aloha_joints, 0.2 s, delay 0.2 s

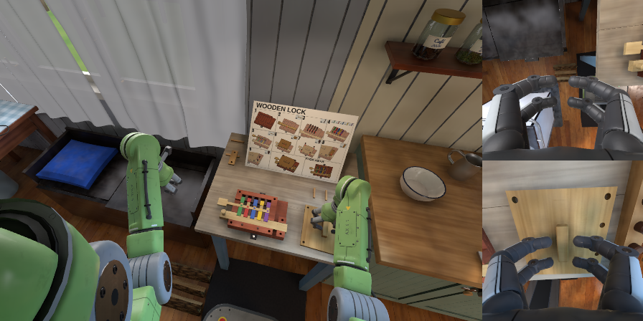R joints 2 0 28 70 138 122 -130, 499 -211 856, 0 0 -100, -6 -100 0, 28, tips 18 -22 131, 18 23 131, -18 23 131, -18 -22 131. L joints 26 -26 70 66 44 -125 101, 454 380 982, 16 8 -98, -11 -99 -9, 15, tips 18 15 131, 18 -16 130, -18 -16 131, -18 16 131. Torso joints 814. Base. Camera 107 19 1655, 61 15 -78, 24 -97 0
[0.458, -0.445, 1.230, 1.150, 0.773, -2.190, 1.762, 0.12, 0.018, 0.015, 0.131, 0.018, -0.016, 0.130, -0.018, -0.016, 0.131, -0.018, 0.016, 0.131, 0.035, -0.004, 0.497, 1.221, 2.415, 2.121, -2.277, 0.23, 0.018, -0.022, 0.131, 0.018, 0.023, 0.131, -0.018, 0.023, 0.131, -0.018, -0.022, 0.131, 0.814, 0.000, 0.000, 0.000]

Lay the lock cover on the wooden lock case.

[0.458, -0.445, 1.230, 1.150, 0.773, -2.190, 1.763, 0.12, 0.018, 0.015, 0.131, 0.018, -0.016, 0.130, -0.018, -0.016, 0.131, -0.018, 0.016, 0.131, 0.034, -0.006, 0.489, 1.221, 2.422, 2.109, -2.268, 0.23, 0.018, -0.022, 0.131, 0.018, 0.023, 0.131, -0.018, 0.023, 0.131, -0.018, -0.023, 0.131, 0.814, 0.000, 0.000, 0.000]
